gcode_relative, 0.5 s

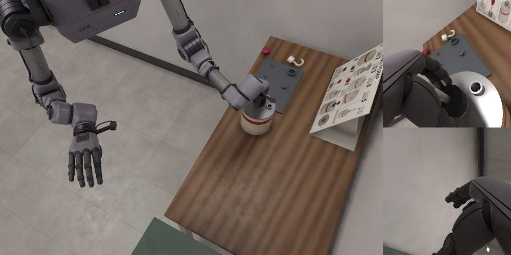R 525 -238 465, 83 -30 -46, 49 0 87, 96, tips 15 -12 123, 26 105 124, 5 106 125, -16 106 122, -40 102 103. L 400 437 175, 1 0 -100, 54 -84 1, 56, tips 15 -11 124, 24 -82 125, 5 -83 125, -11 -40 66, -27 -38 59. Base. Camera 959 -143 1240, -48 22 -85, 51 86 -7

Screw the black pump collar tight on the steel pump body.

T2 G91 G1 X0.9 Y-1.1 Z-0.9 A0.0 B0.0 C0.0 S46.0
T2 M100 (thumb) 0.3 -5.0 0.0
T2 M100 (index) 0.5 5.2 0.0
T2 M100 (middle) 0.0 4.9 0.0
